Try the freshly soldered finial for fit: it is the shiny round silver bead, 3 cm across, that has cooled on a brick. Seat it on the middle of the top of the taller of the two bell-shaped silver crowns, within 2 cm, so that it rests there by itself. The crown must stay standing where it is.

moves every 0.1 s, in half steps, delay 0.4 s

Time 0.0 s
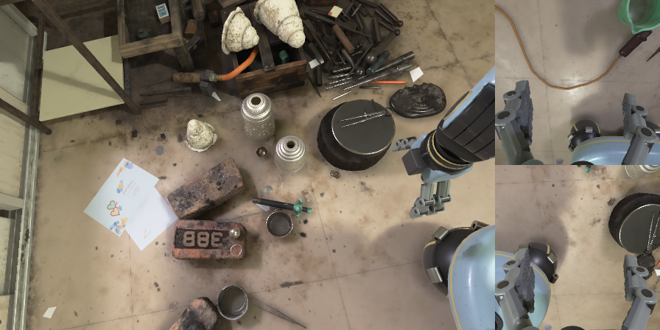C570 R562643291500600500482500598104e620567343 L520634131501600500482500598104e594603145

hold
R503506500e498504501 L500508500
R503520500e494512502 L503526500e500524500
R503536500500500497500e487520506 L506550501500500497500e503542500
R500542500e481520511 L510564502501500494500e503552500
R497534500500500500500e479514512 L511558504501500494500e503546500
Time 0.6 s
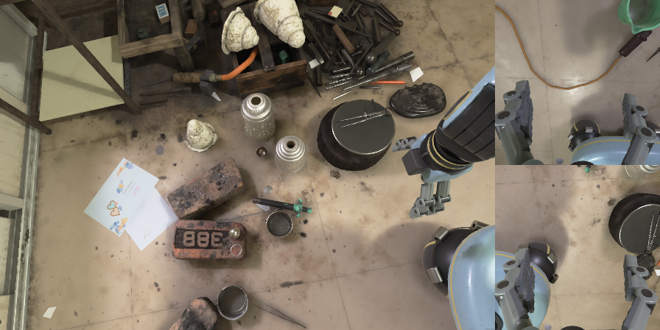C570 R562644291500600500482500598104e620567343 L520634131501600500482500598104e594603145

R496516498500500503500e485502510 L510532502e503528500
L503508500
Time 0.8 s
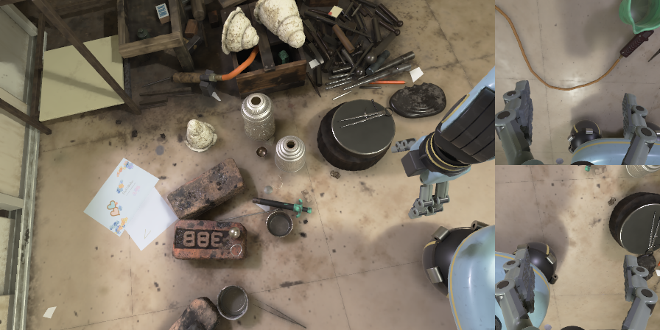C570 R562646292500600500482500598104e620568343 L521638131501600500482500598104e594605145

L500500500500500500500
hold
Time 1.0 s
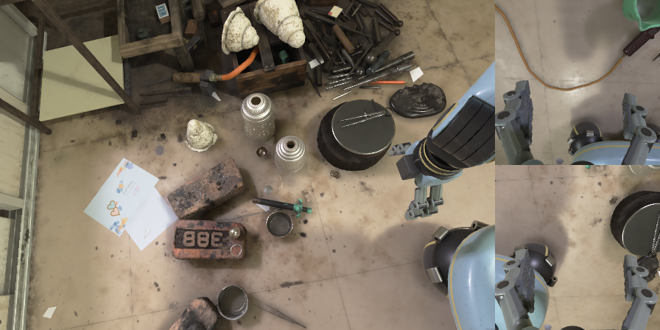C570 R562650292501600500482500598104e618571344 L522644131503600500482500598104e594611145

hold
R475512495499502506500
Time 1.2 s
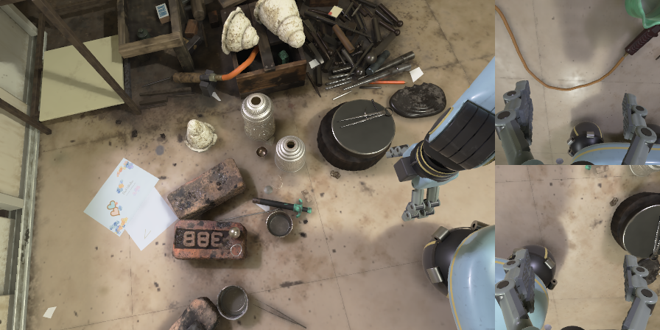C570 R562652291500600500482500598104e616571345 L523648132504600500482500598104e595614145

R446524488499504511500
R418536482500506516500
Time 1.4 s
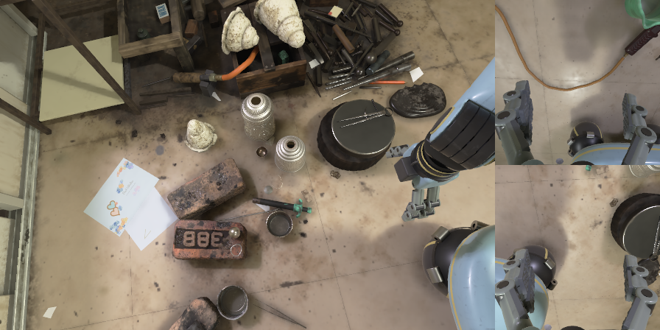C570 R562652291500600500482500598104e616571345 L523648132504600500482500598104e595614145

R401542478500508518500
R394548476499508521500
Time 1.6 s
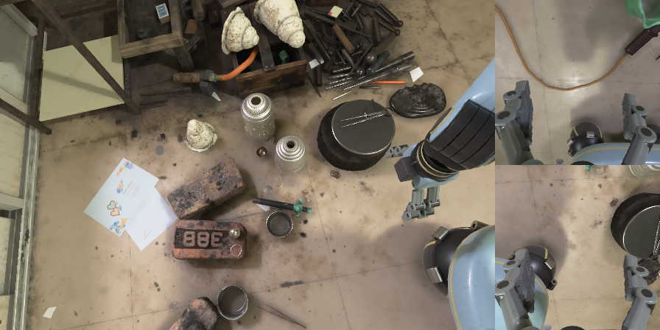C570 R562652291500600500482500598104e616571345 L523648132504600500482500598104e595614145

R391548476498508523500
R393548477499508524500
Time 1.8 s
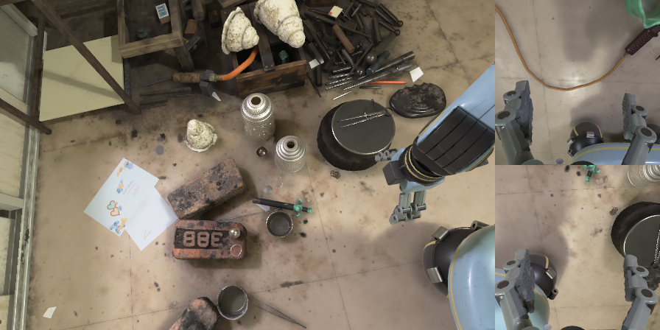C570 R555655290495600499484500599104e619579340 L523648132504600500482500598104e595614146

R393550477501508523500
R394552479501510523500
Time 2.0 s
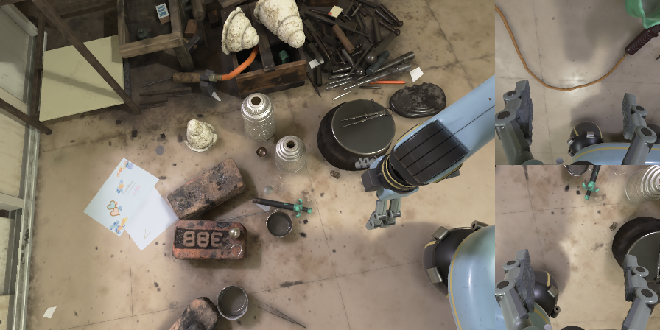C570 R544660288489599499487499599104e621592329 L523648132504600500482500598104e595614146

R395552480498510523500
R397554482498508523500
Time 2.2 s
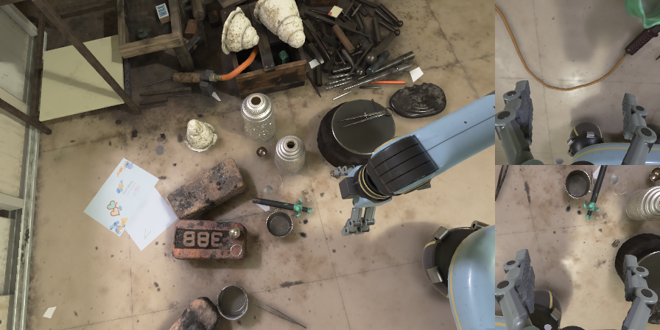C570 R536664286483599499489499599104e619602318 L523648132504600500482500598104e595614146

R397556482501508523500
R398558483501508523500
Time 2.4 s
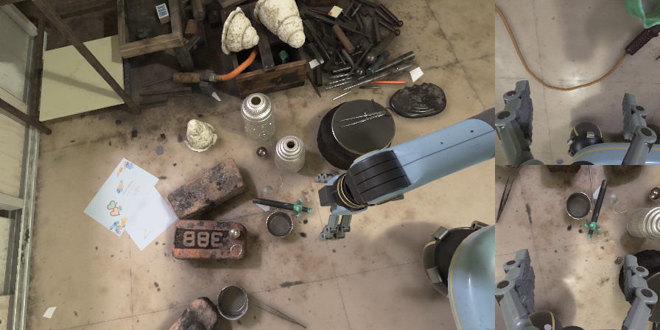C570 R522671283475597500492498600104e615609309 L523648132504600500482500598104e595614146

R401560484499508524500
R403564487499508524500
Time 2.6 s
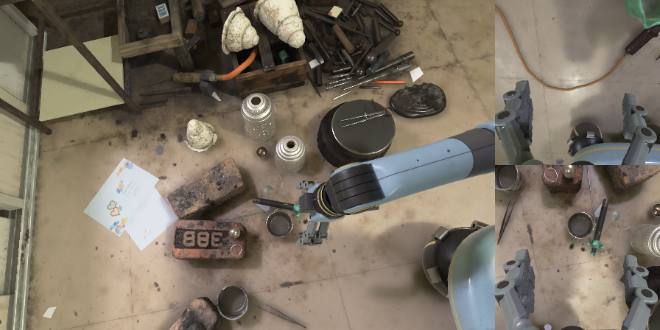C570 R514675282469595500495499600104e609613301 L523648132504600500482500598104e595614146

R407568489499508521500
R420566491500506516500
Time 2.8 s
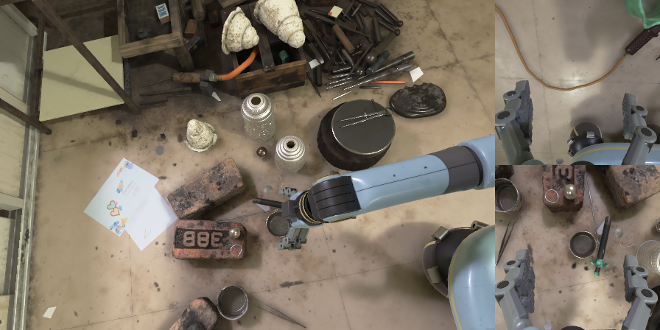C570 R501682280461592501499499600104e603616294 L523648132504600500482500598104e595614146

R435560494500504510500
R456548497
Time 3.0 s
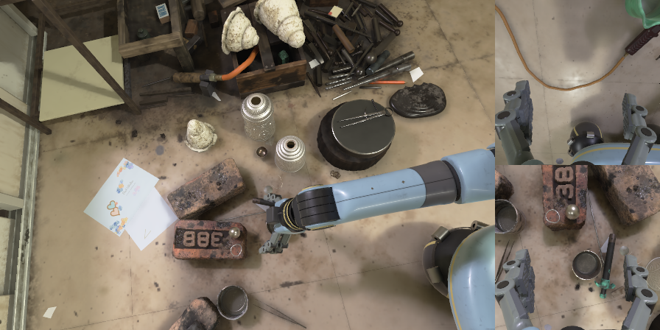C570 R490689278454589501502499600104e595617288 L523648132504600500482500598104e595614146

R470534501500500503500
R486518502
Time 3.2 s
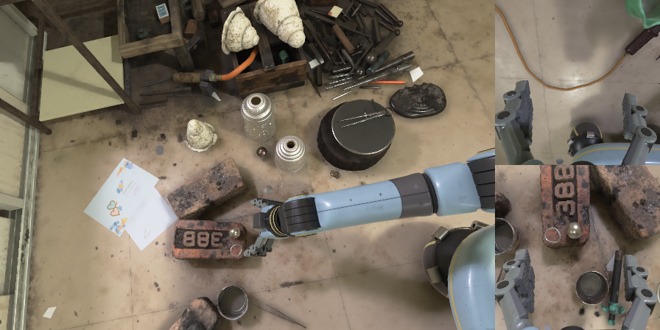C570 R483695277449586502504500600104e587617283 L523648132504600500482500598104e595614146

hold
hold
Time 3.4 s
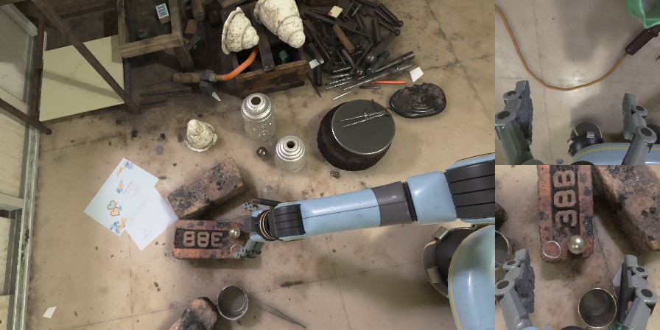C570 R475703276446584503506500600104e577615279 L523648132504600500482500598104e595614146

hold
R488508502501500504460
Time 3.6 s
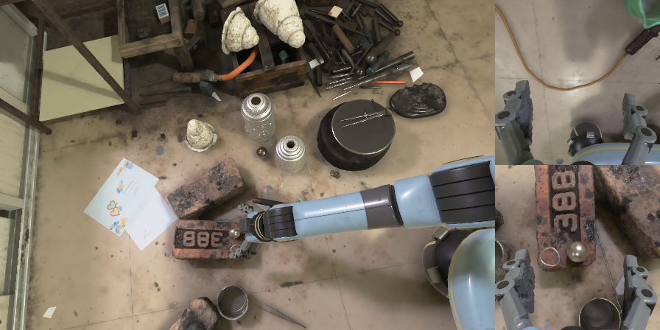C570 R472706277445584503505500600104e570613277 L523648132504600500482500598104e595614146

R481518503500500510460
R480520501500500510460
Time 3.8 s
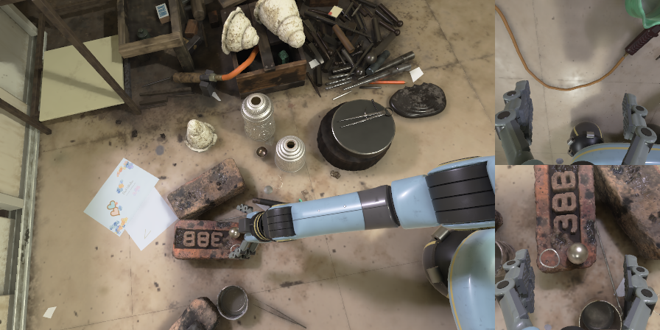C570 R472706276445584503505500600104e569612277 L523648132504600500482500598104e595614146

R486516502501500507460
R487510500501500504464 L500498500
